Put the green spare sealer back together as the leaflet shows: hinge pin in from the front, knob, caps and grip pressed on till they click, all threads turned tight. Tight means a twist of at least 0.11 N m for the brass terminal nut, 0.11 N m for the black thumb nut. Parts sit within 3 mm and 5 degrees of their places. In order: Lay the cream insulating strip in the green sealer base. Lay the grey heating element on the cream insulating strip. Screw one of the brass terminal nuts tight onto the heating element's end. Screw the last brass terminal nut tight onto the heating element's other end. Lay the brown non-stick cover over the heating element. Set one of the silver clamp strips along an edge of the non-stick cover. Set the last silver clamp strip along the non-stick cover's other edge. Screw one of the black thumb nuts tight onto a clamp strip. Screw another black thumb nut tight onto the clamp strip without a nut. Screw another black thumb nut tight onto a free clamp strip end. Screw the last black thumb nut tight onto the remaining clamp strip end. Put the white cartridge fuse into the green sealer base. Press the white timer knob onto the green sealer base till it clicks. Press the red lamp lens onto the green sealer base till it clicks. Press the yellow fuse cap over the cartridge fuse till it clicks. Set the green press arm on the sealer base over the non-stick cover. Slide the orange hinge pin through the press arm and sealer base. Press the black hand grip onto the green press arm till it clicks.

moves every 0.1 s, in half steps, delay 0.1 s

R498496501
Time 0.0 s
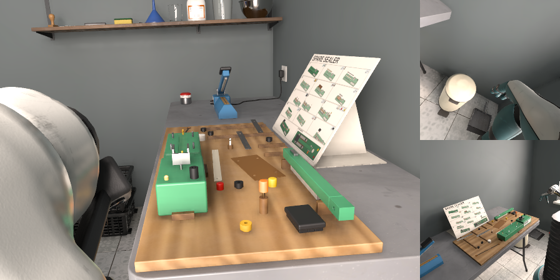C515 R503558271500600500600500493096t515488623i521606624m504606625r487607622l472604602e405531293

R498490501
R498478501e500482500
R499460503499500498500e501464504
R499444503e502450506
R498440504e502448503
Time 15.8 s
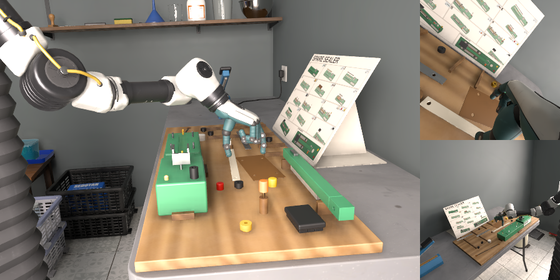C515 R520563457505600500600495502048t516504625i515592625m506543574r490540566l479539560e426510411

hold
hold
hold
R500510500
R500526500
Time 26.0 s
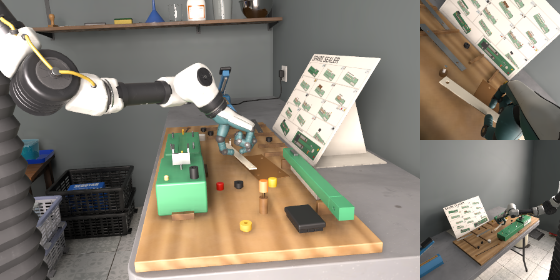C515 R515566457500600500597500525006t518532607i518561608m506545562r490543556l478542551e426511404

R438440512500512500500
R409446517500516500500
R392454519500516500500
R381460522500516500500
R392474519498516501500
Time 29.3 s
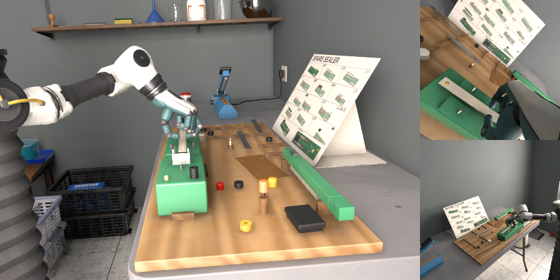C515 R481556463499600501600501508006t518532607i518560608m506545562r490543556l478542551e401520403

R499500503
R499500503
R498500501
hold
R496500501
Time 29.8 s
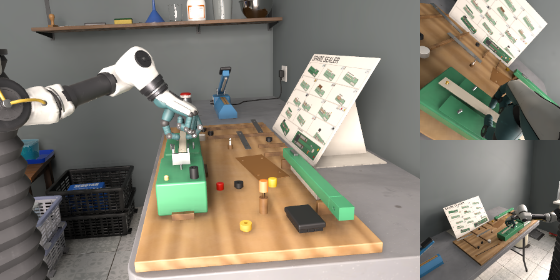C515 R481557463498600499600502508006t518532607i518560608m506545562r490543556l478542551e401520404

R496500501
R498500501
R500500500503500501500
R501504502
R500506500503500501500
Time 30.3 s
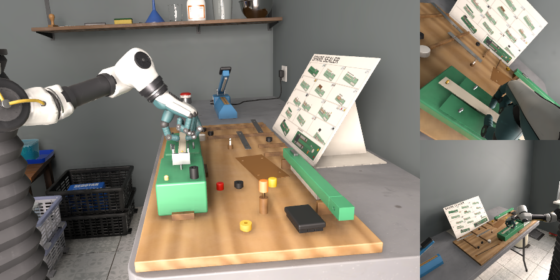C515 R481558463498600500600502508006t518532607i518560608m506545562r490543556l478542551e401520404

R498508501503500501500
R497506499
R497504499502500499500
R498496501500500500500t499505497i501494496
R498496501498500501500
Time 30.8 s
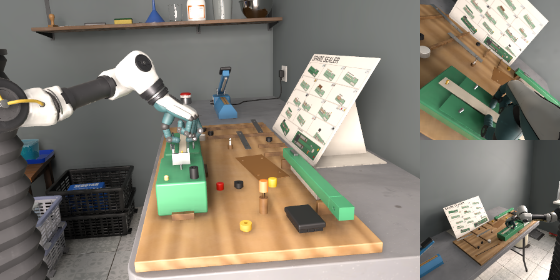C515 R481559463498600502600502508006t518532607i518560607m506545562r490543556l478542551e401520403

hold
hold
hold
hold
Rt500502499i501497499
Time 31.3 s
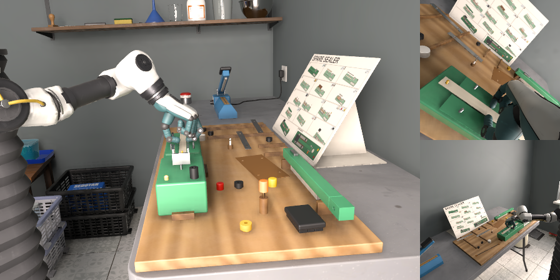C515 R481559463498600501600502508006t518532607i518560607m506545562r490543556l478542551e401520403

Rt500500499i500499500
Rt500498500i500502500
Rt500496501i499504500
Rt500497500
R497498499m500499505r500500503l500498504
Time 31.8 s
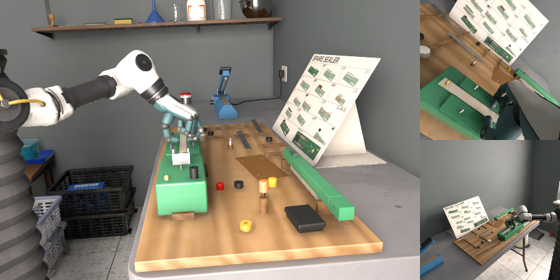C515 R481559463498600501600502508010t518529607i518563607m506545562r490543556l478542551e401520403

Ri500501500
Ri500501501m500500506r500499503l500499503
Rm500500506r501497504l501498503
R498496501m500500505r500498504l501498503
Ri500501500m500499504r500498504l501499503
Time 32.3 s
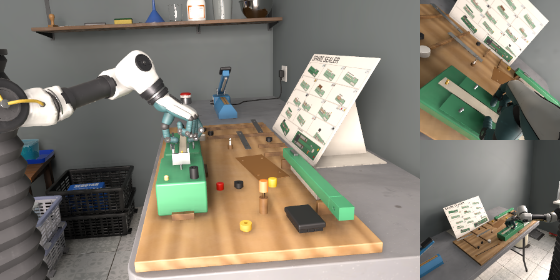C515 R481559463498600501600502508011t518528607i518564607m506545569r490541560l478540555e401520403

Rr500500502
Rr500500502l501500501
Rm500500501r500500502l500500501
Rm500500501r500500502l500500501
R498494501t500505499i500495500l500501502
R498476501m500500501
R498460501
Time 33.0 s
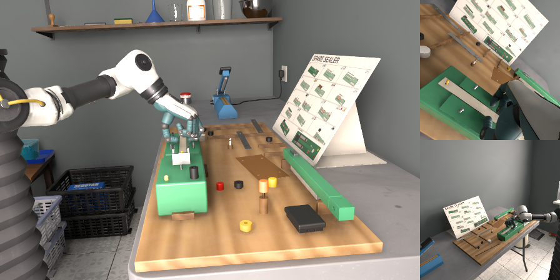C515 R481559463498600501600502508010t518529607i518565608m506543574r490540565l478539559e401520403

R498466501t500502500i500498500
hold
R498494501t500497500
R498496501t500501498i501495498m500500499r500501499l500500499
Rt500500499i500499500m499500500r500501500
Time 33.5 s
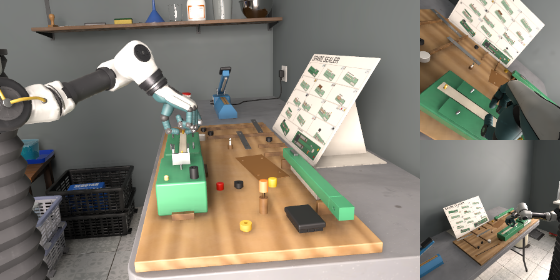C515 R481554463498600501600502508005t518532606i518561608m506543574r490540566l479539560e402520403

Rt500505499i501496498m500500498r500500499l500500498 B497498504
Rt500501501i500502501m500500501r500500501l501500500 B490493516
B482487529
Rt500499501 B477483537
B478484534
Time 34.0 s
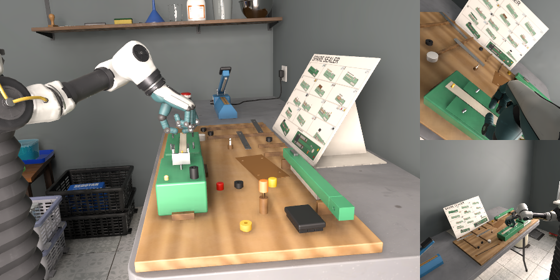C515 R479554465498600501599502514002t518535606i519559608m506543574r490540566l479539559e403520401

B485489524
hold
hold
hold
hold
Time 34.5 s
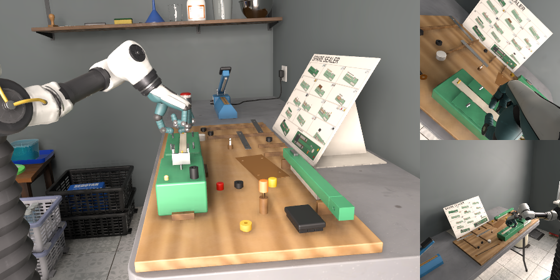C515 R476554466498600501598502520002t518534606i519560608m506543575r490540566l479539559e405520398

hold
hold
hold
hold
hold
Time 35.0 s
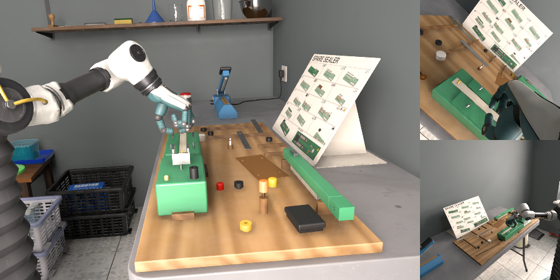C515 R477554465497600501598502520002t518534606i519560608m506543575r490540566l479539559e405520397

hold
hold
R498486518499506498500
R497478541501512497500
R493482578499520496500
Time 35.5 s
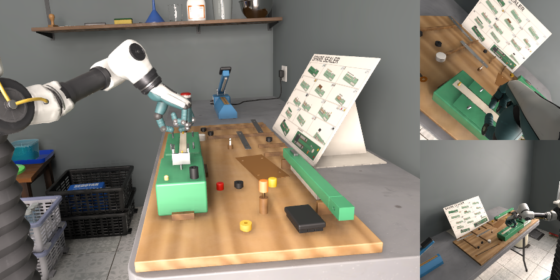C515 R477552468498600501598502517002t518534606i519560608m506543575r490540566l479539559e405520399

R491494603499528496500
R490500626498532494500
R491504628498532494500
R490516616498528494500
R492528598498526494500
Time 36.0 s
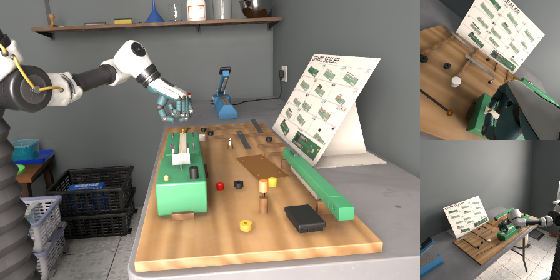C515 R475552496502600500600498493002t518534606i519560608m506543575r490540566l479539559e400515430

R493538571498522494500
R495542542499518496500
R495536518501510497500
R496516505502504499500
hold
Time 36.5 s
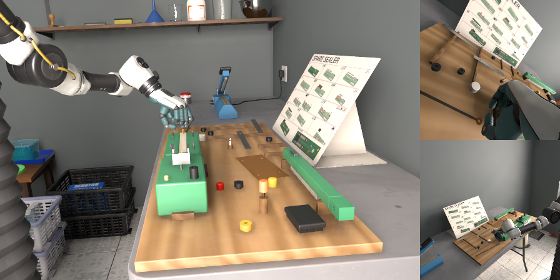C515 R474562509506600498597494478002t518534606i519560608m506543575r490540566l479539559e403504448

hold
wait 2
R499496498
R499496496
hold
hold
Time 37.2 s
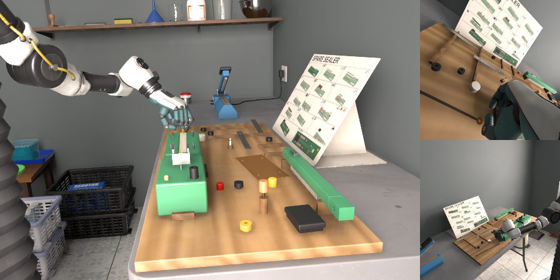C515 R474562508506600499597494477002t518534606i519560608m506543575r490540566l479539559e403504448

R497496499
hold
B501500501
B507498506
B518495514
B528493521
B533492526
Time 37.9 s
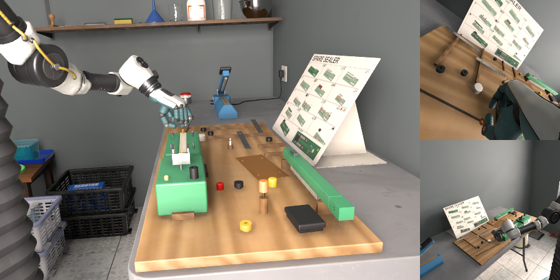C515 R474561513506600499598494479002t518534606i519560608m506543575r490540566l479539559e405504451

B532492525
B525493520
B514496511
hold
hold
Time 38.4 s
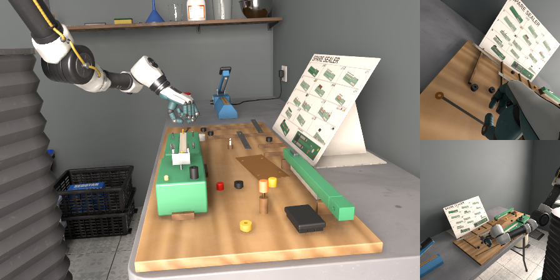C515 R478562535506600499599494487002t518534606i519560608m506543575r490540566l479539559e412505466

hold
hold
hold
hold
hold
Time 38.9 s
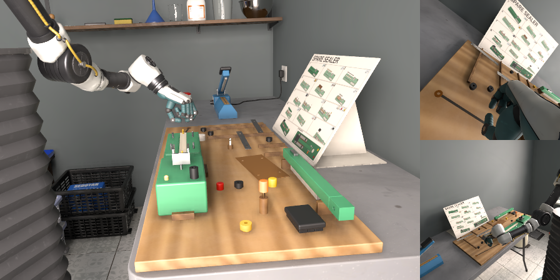C515 R477562533506600499599494487002t518534606i519560608m506543575r490540566l479539559e412504466

hold
hold
hold
R497500499
R498516501
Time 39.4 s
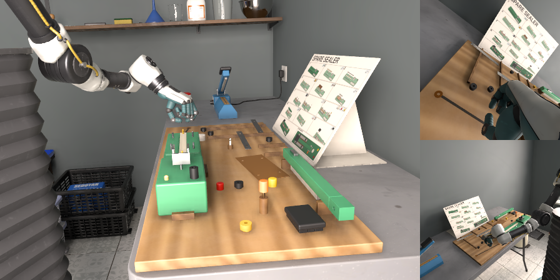C515 R477561533506600499599494487002t518534606i519560608m506543575r490540566l479539559e412504466

R497534502
R495542503
R494540502500498500500
R497532499
R497520499
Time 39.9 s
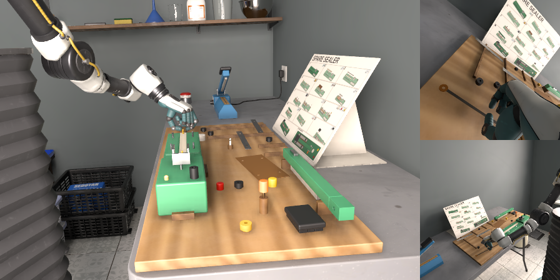C515 R476570534506600499599494487002t518534606i519560608m506543575r490540566l479539559e413502468

R498506501502500499500
R497500499
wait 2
Rt500500501
Rt500505501i500495500
hold
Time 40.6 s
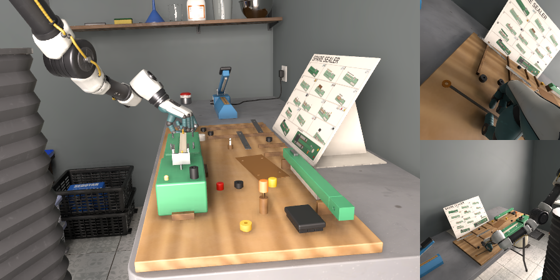C515 R476573534506600499599494488002t518534606i519560608m506543575r490540566l479539559e414502469

Rt500504500i500495500
Ri501495500
R501498497t500501500i501495500
Rt500497500i500499500
R498498497t500500498i500498498m500500499r500500499
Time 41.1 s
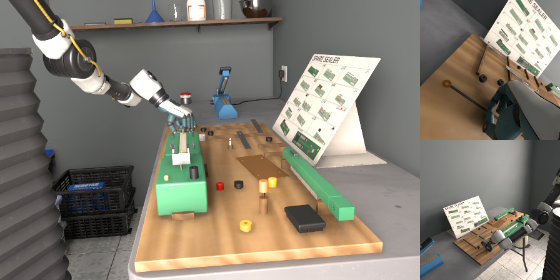C515 R476573534506600499599494488000t518538607i519554608m506543574r490540566l479539559e414502469

R496498498t500504497i500497497m500500497r500500497l500500498
Rt501505497i501495497
Rm500500497r500500497l501500497
Rt501506497i501494497m500500497r500500497
Rm500500497l501500498
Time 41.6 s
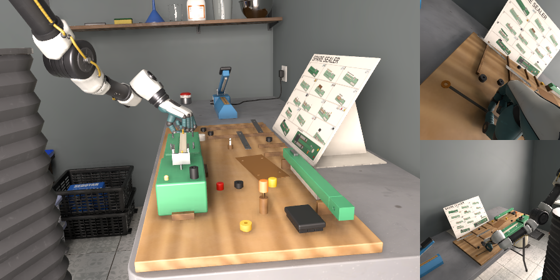C515 R476573534506600499599494488000t518537606i519553607m506543572r490540563l479539557e414502469

Rm500500497r500500497l500500498
Rm500500497r500500497l500500498
R497492499
R497486499m500500497r500501497l500501498
R499478498
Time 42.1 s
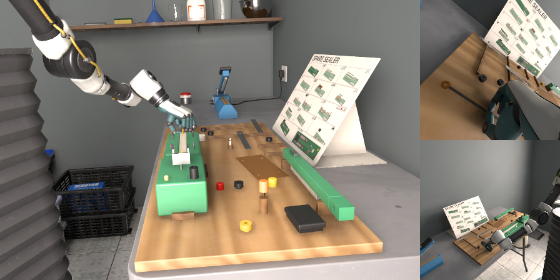C515 R476573534506600499599494488000t518537606i519553608m507544567r490540559l479539554e414502468

R499472498m500500497l500501498
R497476499
R497486499m500501498r499501499l500501499
hold
hold
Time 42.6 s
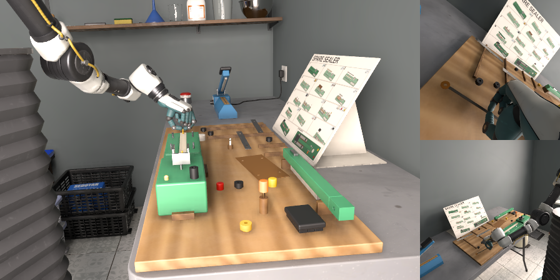C515 R476568534506600499599494488000t518537606i519553608m507544564r491541557l479541552e413503467

R499496498r500502499
R499492498
R499476498
R498458497
R497436492500498500500
R497424482
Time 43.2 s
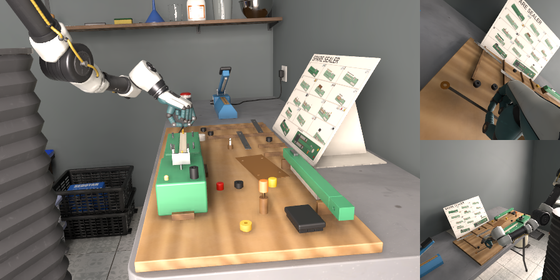C515 R476564534506600499599494488000t518537606i519553608m507545563r490543556l478541551e412504466

R501420456499496503500
R501428428499496503500
R503446403499496503500
R505464392499496503500
R505482387499496503500
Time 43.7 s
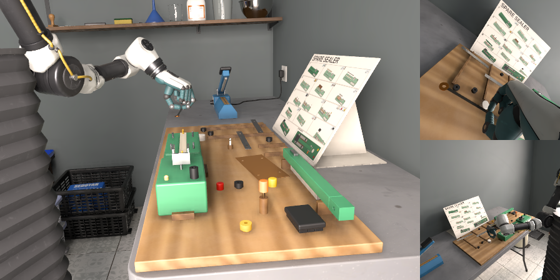C515 R477548521504600500599496491000t518537606i519553608m507545563r490543556l478541551e409512455

R505494387498496501500
R503502386498494501500
R505506387499494503500
R505508387499496503500
R506506389499496503500
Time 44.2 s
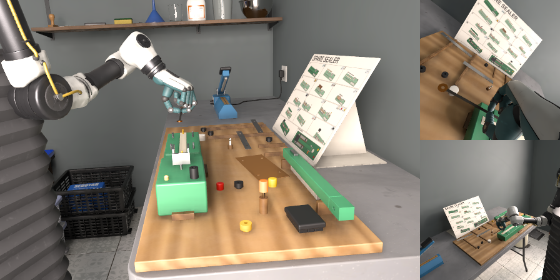C515 R479547492502600500600498495000t517537606i519553608m507545563r490543556l478541551e410521428

R504508390499496503500
R504510393499496503500
R502516418498496501500
R501520448
R498516477
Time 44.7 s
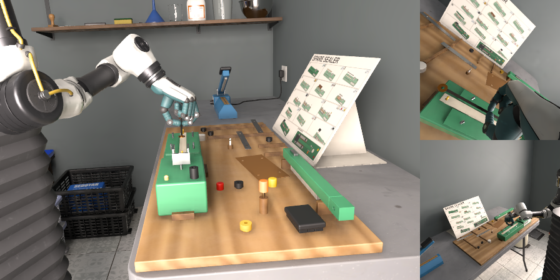C515 R481550466500600500600500499000t517537606i519553608m507545563r490543556l478541551e419517396

hold
hold
hold
R500498500
R500500500
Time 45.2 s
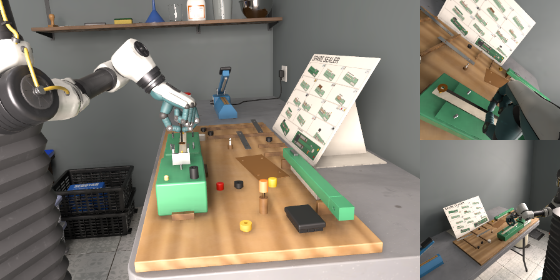C515 R481552463500600500600500499000t517537606i519553608m507545563r490543556l478541551e419516391

R499504503498502504500
R501508504
R501508504496504505500
R501510504
R499510503497502502500
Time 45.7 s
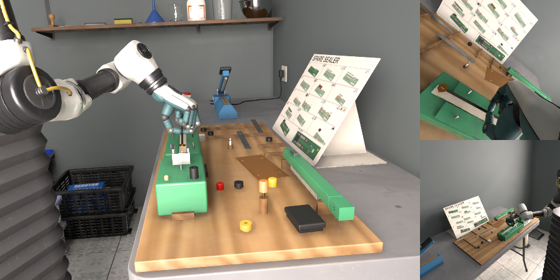C515 R481554463498600499600502498000t517537606i519553608m507545563r490543556l478541551e420516393

R499510503
R498508501
R498506501
R498502501
hold
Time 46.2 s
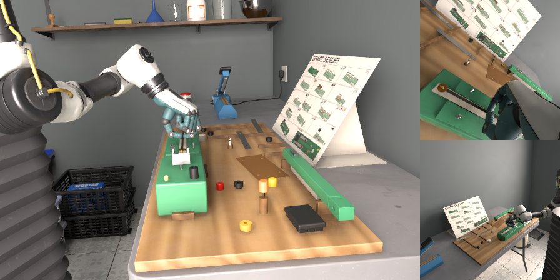C515 R481557463497600497600503497000t517537606i519553608m507545563r490543556l478541551e419517394

hold
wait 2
R499498503
R499498506
hold
hold
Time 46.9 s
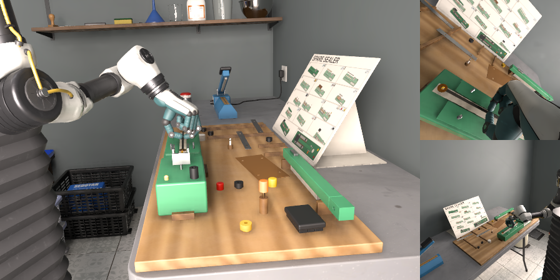C515 R481557463497600497600503497000t517537606i519553608m507545563r490543556l478541551e419517395

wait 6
R498498501
R497498499498502497500
hold
R499500498498502497500
hold
R500502500
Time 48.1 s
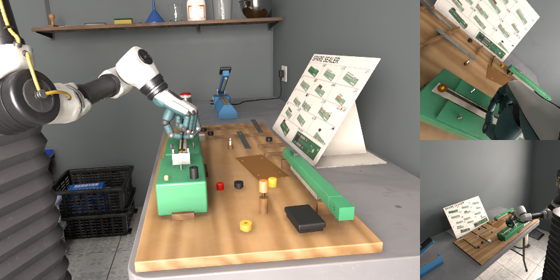C515 R481557463498600496600501496000t517537606i519553608m507545563r490543556l478541551e418518396

R498500501
R496500501
hold
R498500501
R498500501503500501500
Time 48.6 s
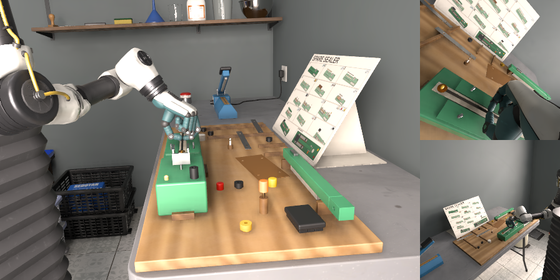C515 R481558463499600496600501496000t517537606i519553608m507545563r490543556l478541551e417518396

R498502501
R500504500503500501500
R500506500503500501500
R498506501
R498498501500500500500
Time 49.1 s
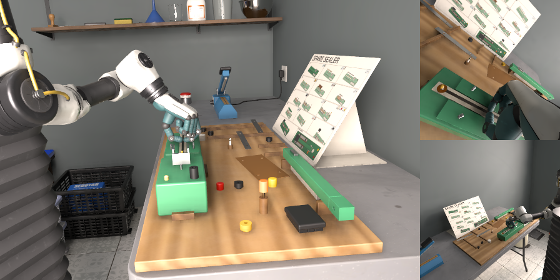C515 R481559463498600498600501496000t518537606i519553607m507545563r490543556l478541551e418517394

hold
hold
hold
hold
hold
Rt501505498i501495498
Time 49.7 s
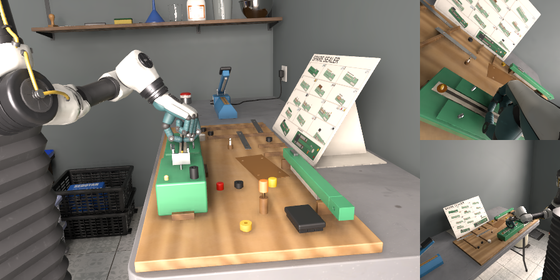C515 R481559463498600498600502496000t518537606i519552607m507545563r490543556l478541551e418517394

Rt500502499i500498499
R498496501t500499500i500501500
Rt500497500i500503500
Rt500494501i499506500
Rt500496500i499508500m500499505r500500503l500499503
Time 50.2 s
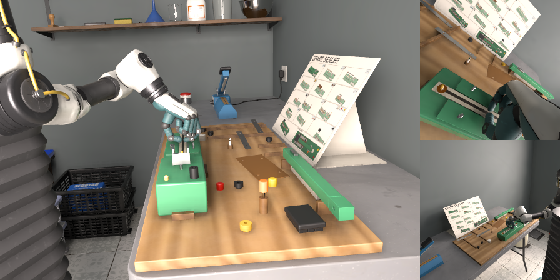C515 R481559463498600498600502496000t518535606i519554607m507545563r490543556l478541551e418517394

Rt500499500m500498507r500498506
Rm500499509r500498504
Rr500498505l501498503
Rm500501504r500499505l501498503
Rl501499503
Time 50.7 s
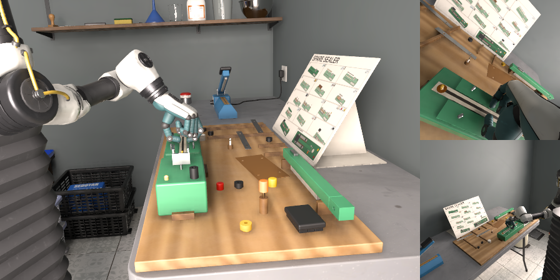C515 R481559463498600498600502496004t517533606i518561607m507543572r490541562l479539555e418517394

Rm500500502r500500502
Rr500500501l500500502
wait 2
R498484501l500500501
R498470501
R498464501
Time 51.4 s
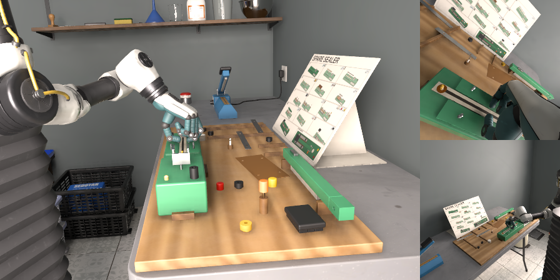C515 R481558463498600498600502496004t517533606i518561607m507543574r490541566l479539559e418517394

R497468502
R499478503
hold
hold
hold
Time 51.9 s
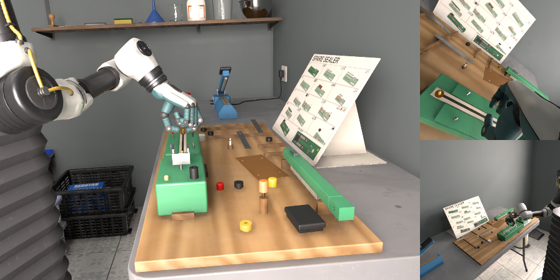C515 R481552463498600498600502496004t517533606i518561607m507543574r490541566l478539559e420517394

Rt500499502i500502503
Rt501493508i498510511m499501511
Rt500478517i500526518m498514534
Rt500463516i503538514m499544548
Rt499466509i504531506m500558539
Rt498475500i506518499m501544518
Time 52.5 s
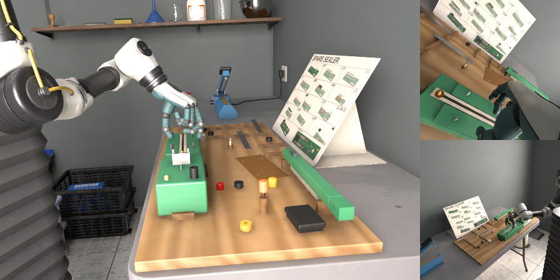C515 R481552463498600498600502496060t518505625i519595626m505567617r490541566l478539559e420517394

Rt498489498i504506498m501525502
Ri503503499m501511499
hold
hold
R518486497499496498500t500512501i500488501m500490500
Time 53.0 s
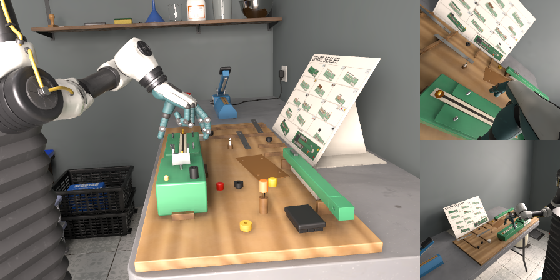C515 R481552463498600498600502496096t515488623i524606624m506606625r490541566l478539559e420517394

R545478491499492498500t500516501i500484501m500487500
R583484484502486499500i500486501m500488500
R612498476502480499500t499511500i500488500m500488500
R630504473502478499500t499514500i500488500m500488500
R634504473502478499500t500515500i500489500m500488500
